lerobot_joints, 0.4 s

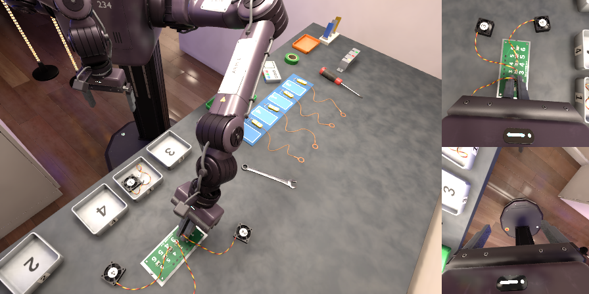R joints 136 3 -108 119 -53 33 -150, 303 52 97, 0 0 -100, 0 -100 0, 110. L joints -57 131 35 84 -30 23 98, 641 316 35, 40 -30 -87, -59 -81 0, 6. Torso joints 609. Camera 822 373 656, -59 2 -81, -7 99 8
{"right_j1.pos": 136.5, "right_j2.pos": 3.1, "right_j3.pos": -107.8, "right_j4.pos": 119.5, "right_j5.pos": -52.9, "right_j6.pos": 32.9, "right_j7.pos": -149.9, "right_grip.pos": 100, "left_j1.pos": -57.2, "left_j2.pos": 130.9, "left_j3.pos": 35.0, "left_j4.pos": 84.1, "left_j5.pos": -30.2, "left_j6.pos": 23.1, "left_j7.pos": 97.6, "left_grip.pos": 5, "t1.pos": 609.3}

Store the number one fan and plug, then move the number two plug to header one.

{"right_j1.pos": 136.6, "right_j2.pos": 3.1, "right_j3.pos": -107.7, "right_j4.pos": 119.6, "right_j5.pos": -52.9, "right_j6.pos": 32.9, "right_j7.pos": -149.7, "right_grip.pos": 100, "left_j1.pos": -55.0, "left_j2.pos": 130.5, "left_j3.pos": 34.8, "left_j4.pos": 85.1, "left_j5.pos": -31.6, "left_j6.pos": 23.4, "left_j7.pos": 97.6, "left_grip.pos": 0, "t1.pos": 609.4}
